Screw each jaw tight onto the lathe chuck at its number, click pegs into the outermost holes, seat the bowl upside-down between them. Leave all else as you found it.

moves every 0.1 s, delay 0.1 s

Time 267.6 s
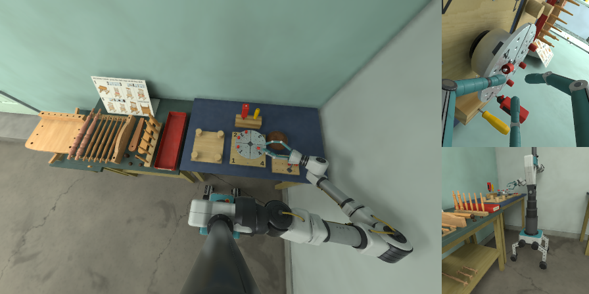C569 R570717334418532547469406511036t500475700i521512700m479512699e644653220

R492494501524485466500
R492494502525483464500
R492494502524481464500
R492494502523479464500
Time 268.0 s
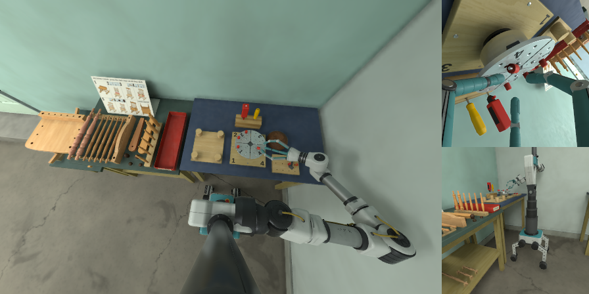C569 R569717334425549545438424481038t500474700i522513700m478512699e644652219

R492494502521476464500
R491494502520474464500
R491494503518473465500
R491495504517471466500
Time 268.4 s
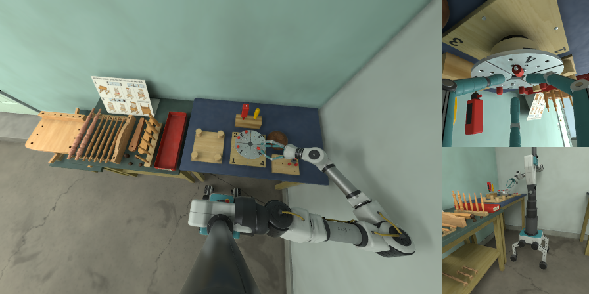C569 R567716335437566541424459449038t500474700i522513700m478512699e644651223

R492495504515470467500
R492496504514468467500
R492495504512467468500
R491495503510465469500
